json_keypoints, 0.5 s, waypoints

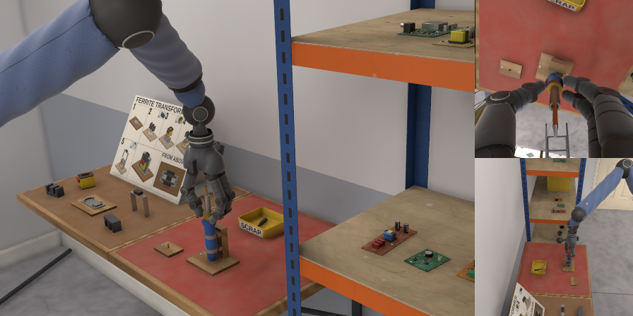R 696 -278 145, 0 0 -100, 43 -90 0, 31, tips 0 -28 177, 15 26 178, -15 26 178. Base. Camera 91 -1566 800, 45 83 -34, 86 -50 -7
{"arm": {"points": [696.1, -277.4, 264.7, 684.8, -254.6, 144.6, 706.9, -300.8, 144.7], "thumb": [0.0, -27.6, 177.0], "index": [15.2, 26.0, 178.1], "middle": [-15.2, 26.2, 178.1]}, "base": [0.0, 0.0, 0.000]}

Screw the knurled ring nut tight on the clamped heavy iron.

{"arm": {"points": [696.4, -278.0, 265.4, 687.9, -260.5, 145.4, 704.2, -295.8, 145.4], "thumb": [0.0, -20.4, 177.0], "index": [15.2, 21.1, 178.1], "middle": [-15.2, 21.2, 178.1]}}
